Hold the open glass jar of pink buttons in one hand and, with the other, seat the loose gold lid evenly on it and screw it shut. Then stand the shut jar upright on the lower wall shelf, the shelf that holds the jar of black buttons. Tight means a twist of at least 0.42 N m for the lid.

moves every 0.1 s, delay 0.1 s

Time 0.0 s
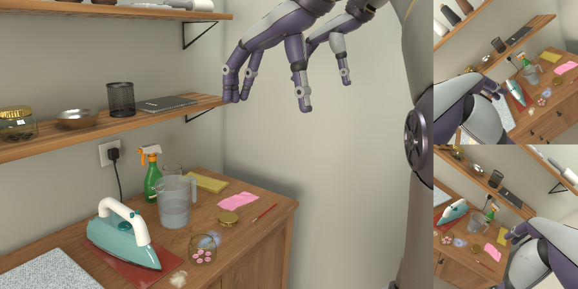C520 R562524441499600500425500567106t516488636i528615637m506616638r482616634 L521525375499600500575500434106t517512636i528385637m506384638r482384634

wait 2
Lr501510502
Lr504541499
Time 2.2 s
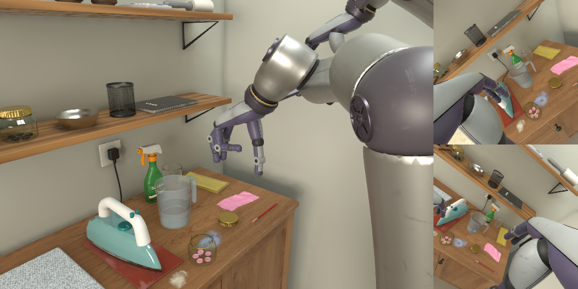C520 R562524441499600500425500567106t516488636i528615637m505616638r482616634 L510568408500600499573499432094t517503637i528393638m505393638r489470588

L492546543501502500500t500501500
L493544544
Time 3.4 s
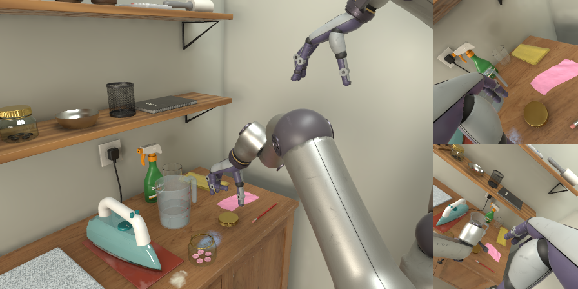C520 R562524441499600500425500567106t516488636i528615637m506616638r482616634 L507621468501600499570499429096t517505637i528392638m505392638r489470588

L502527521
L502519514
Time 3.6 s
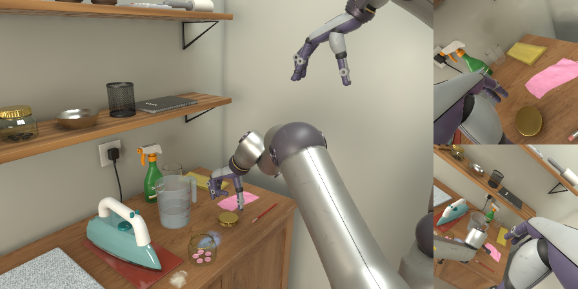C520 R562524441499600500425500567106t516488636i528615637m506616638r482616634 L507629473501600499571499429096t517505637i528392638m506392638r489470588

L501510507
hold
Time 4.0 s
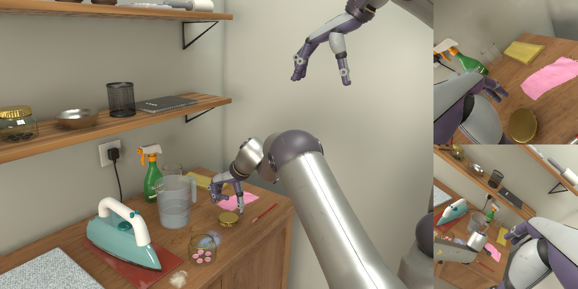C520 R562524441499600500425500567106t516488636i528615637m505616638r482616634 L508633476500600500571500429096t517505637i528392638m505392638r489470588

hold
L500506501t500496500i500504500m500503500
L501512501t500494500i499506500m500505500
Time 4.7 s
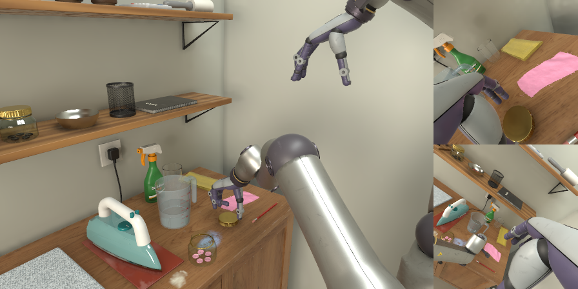C520 R562524441499600500425500567106t516488636i528615637m505616638r482616634 L508640477500600500571500429083t517498637i527399638m506398638r489470588

L500512501t500499500i500501500m500501500r500499500
L500508500t500502500r500500501
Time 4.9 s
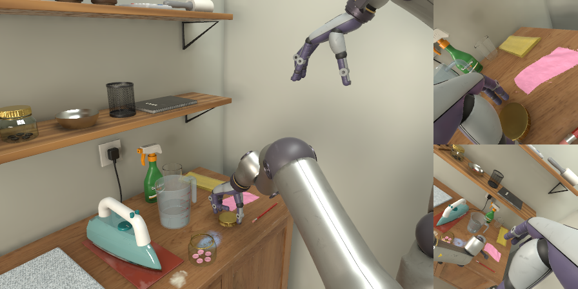C520 R562524441499600500425500567106t516488636i528615637m505616638r482616634 L508643477500600500571500429078t517495637i527401638m505400638r489470587

hold
L500501500r500500501
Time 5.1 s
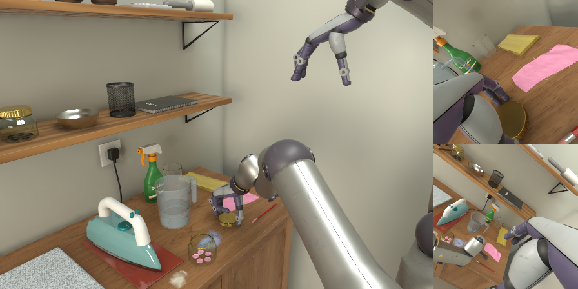C520 R562524441499600500425500567106t516488636i528615637m506616638r482616634 L508645477500600500571500429078t517495637i527401638m506400638r489469587

hold
hold
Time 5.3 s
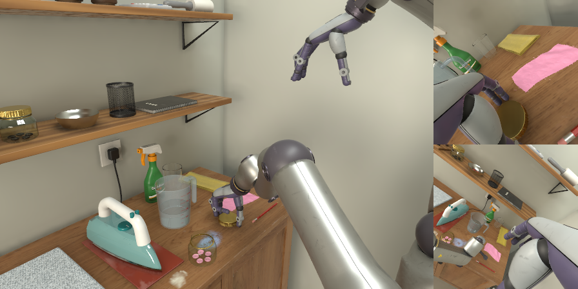C520 R562524441499600500425500567106t516488636i528615637m506616638r482616634 L508646477500600500571500429079t517496637i527401638m506400638r489470588

Lt500498500i500503500m500503500
Lt500496500i499505500m500505500
Lt500496500i499505500m500505500
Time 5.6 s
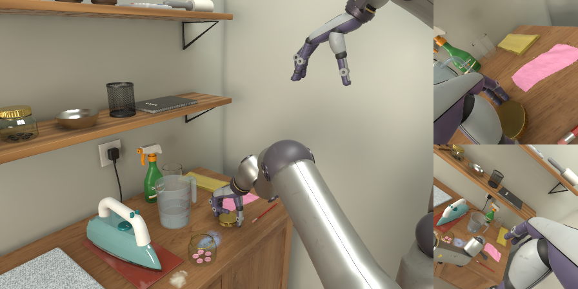C520 R562524441499600500425500567106t516488636i528615637m506616638r482616634 L508646477500600500571500429077t517495637i527402638m506402638r489469588

Lt500496500i499505500m500505500
Lt500496500i500505500m500505500
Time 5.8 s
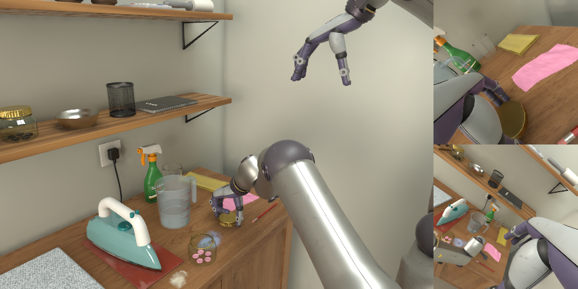C520 R562524441499600500425500567106t516488636i528615637m505616638r482616634 L508646477500600500571500429071t517493637i526406638m506405638r489469588

Lt500496500i500505500m500505500
Lt500496500i500505500m500505500
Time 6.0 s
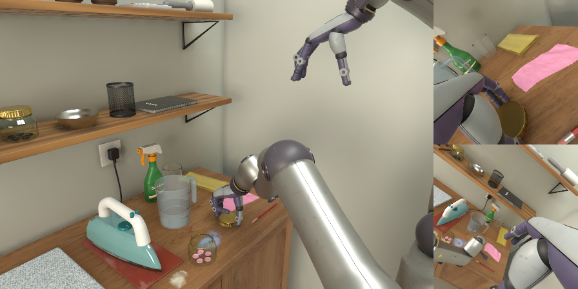C520 R562524441499600500425500567106t516488636i528615637m506616638r482616634 L508646477500600500571500429066t517491637i526409638m506408638r489469588

Lt500501500i500500501m500505500
Lt500495500i500502500m500502500
Lt501482498i499508499m500507498r500501496
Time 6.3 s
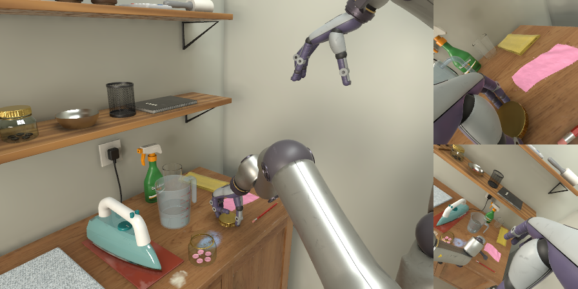C520 R562524441499600500425500567106t516488636i528615637m506616638r482616634 L508646477500600500571500429064t517491637i526410638m505411638r489469588

Lt502469496i499515498m500513497r500502495
Lt502467495i499516498m500516496r500501495
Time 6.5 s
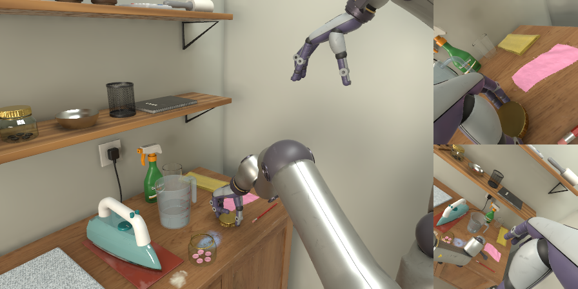C520 R562524441499600500425500567106t516488636i528615637m506616638r482616634 L508646477500600500571500429062t517489637i526411638m505411638r489470587

Lt502467494i499518497m500518495r500501495
Lr500501495
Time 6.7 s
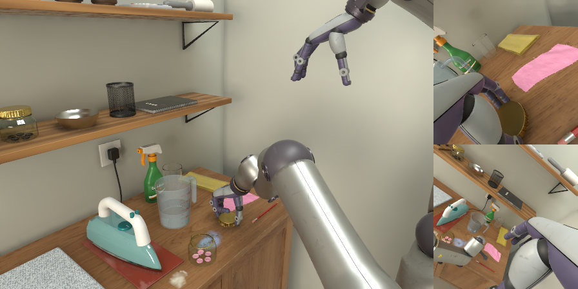C520 R562524441499600500425500567106t516488636i528615637m506616638r482616634 L508646477500600500571500429060t517488637i526411638m505411638r489471584

Lr500501495
Lt501467493r500501495
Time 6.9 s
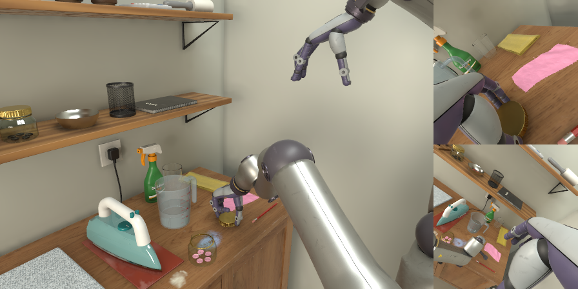C520 R562524441499600500425500567106t516488636i528615637m506616638r482616634 L508646477500600500571500429060t517488637i526412638m505412638r489471580

Lr500501495
Lr500501495
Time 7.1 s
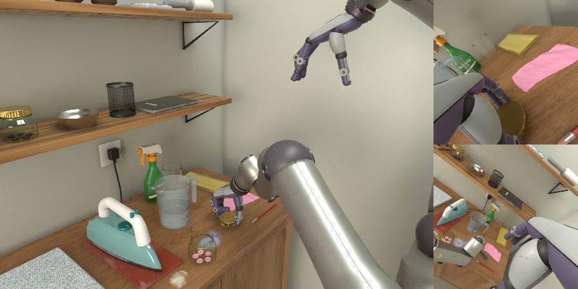C520 R562524441499600500425500567106t516488636i528615637m505616638r482616634 L508646477500600500571500429060t517488637i526412638m505412638r489472577

Rr500499500
Rr502483502 Lr500500497
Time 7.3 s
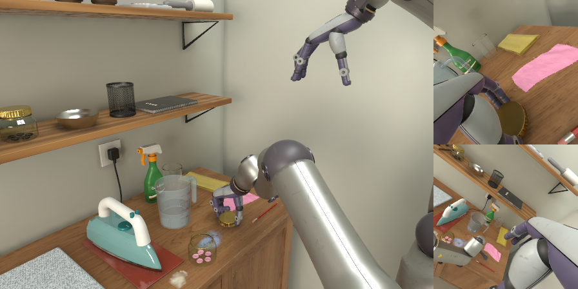C520 R562524441499600500425500567106t516488636i528615637m505616638r482616634 L508646477500600500571500429060t517488637i526412638m506412638r489473574

Rr505447493
Rr506427470
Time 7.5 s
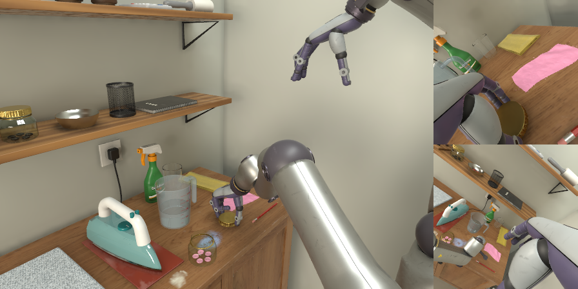C520 R562524441499600500425500567106t516488636i528615637m506616638r483611635 L508646477500600500571500429060t517488637i526412638m505412638r489473572

Rr504442461
Rr502470464
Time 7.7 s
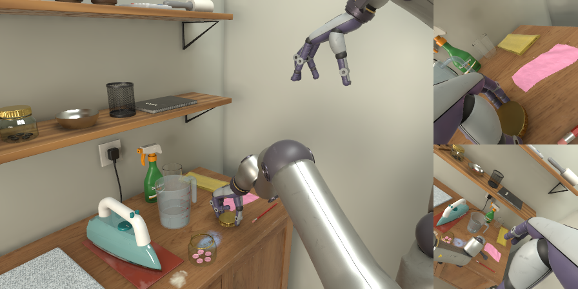C520 R562524441499600500425500567106t516488636i528615637m506616638r487562626 L508646477500600500571500429060t517488637i526412638m506412638r489473571

hold
Rr500496491
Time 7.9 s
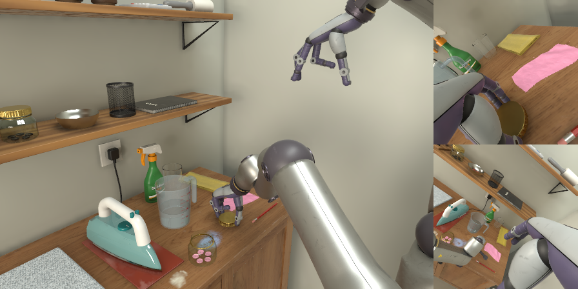C520 R562524441499600500425500567106t516488636i528615637m506616638r489535598 L508646477500600500571500429060t517488637i526412638m506412638r489473571

R499501501r500498496 L499498499
R495508504497501500500 L499490497
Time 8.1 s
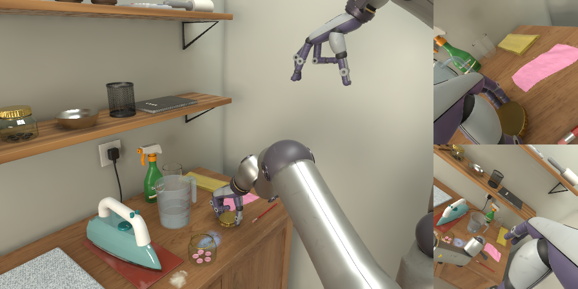C520 R562524441499600500425500567106t517488636i528615637m506616638r489532591 L508646477500600500571500429060t517488637i526412638m506412638r489473571

R490518508494502501500 L497479493
R484531514488503504500 L494467484
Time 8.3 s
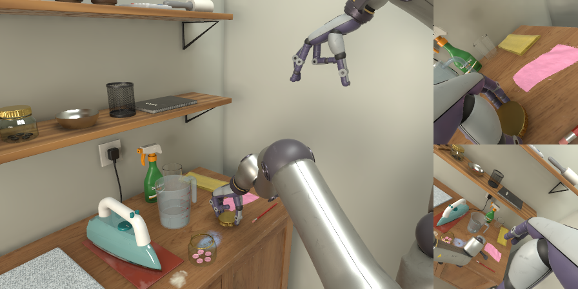C520 R561525442499600498426501567106t517488636i528615637m506616638r489531589 L508644476500600500571500429060t517488637i526412638m505412638r489473571

R480539518483505508500 L490458473
R479541519481507512500 L487458463
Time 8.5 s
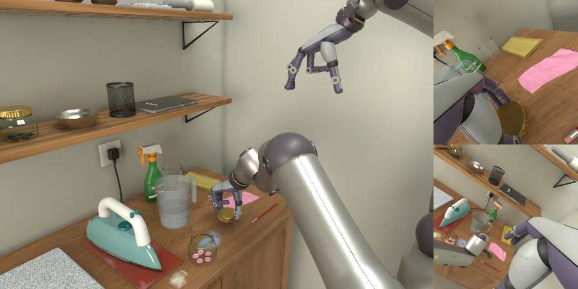C520 R558532444497599490427505568106t517488636i528615637m505616638r489531589 L507637473500600500571500429060t517488637i526412638m506412638r489473571

R480540517480509515500 L484460455
R482537514481510515500 L482466451
